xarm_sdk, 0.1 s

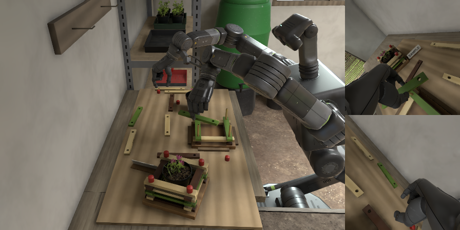R 664 -216 123, 0 0 -100, 97 25 0, 21, tips 15 22 125, 15 72 125, 6 43 74, -10 40 66, -21 40 59. L 515 85 146, 1 0 -100, -48 -88 0, 7, tips 15 -32 124, 15 -63 126, 7 -45 62, -10 -42 56, -22 -42 50. Base. Camera 564 981 709, 4 -85 -53, -100 -3 -2
right.set_servo_cartesian([663.7, -216.1, 123.5, 179.9, 0.0, 104.6])
right.set_gripper_position(186)
right.move_thumb(15.2, 21.7, 124.7)
right.move_index(15.1, 72.3, 125.4)
right.move_middle(6.2, 43.1, 73.9)
right.move_ring(-10.0, 40.0, 65.8)
right.move_little(-21.2, 39.5, 59.0)
left.set_servo_cartesian([514.9, 84.6, 145.9, -179.7, -0.3, -28.4])
left.set_gripper_position(64)
left.move_thumb(15.0, -31.9, 124.1)
left.move_index(15.1, -63.3, 125.6)
left.move_middle(6.7, -45.2, 62.5)
left.move_ring(-9.7, -42.2, 55.9)
left.move_little(-22.0, -41.9, 50.5)
base.move(0.0, 0.0, 0.0)

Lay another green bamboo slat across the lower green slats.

right.set_servo_cartesian([662.5, -215.5, 123.8, 179.8, 0.1, 104.5])
right.move_thumb(15.3, 21.4, 124.7)
right.move_index(15.0, 72.8, 125.8)
right.move_middle(6.6, 43.1, 74.1)
right.move_ring(-10.1, 40.8, 65.2)
right.move_little(-21.7, 39.5, 58.4)
left.set_servo_cartesian([476.6, 92.9, 156.1, -179.7, 0.2, -11.9])
left.set_gripper_position(0)
left.move_thumb(16.0, -48.2, 118.5)
left.move_index(17.9, -45.0, 119.3)
left.move_middle(6.6, -45.2, 62.4)
left.move_ring(-9.8, -41.9, 56.1)
left.move_little(-21.7, -41.9, 50.4)
base.move(0.0, -0.1, 0.0)
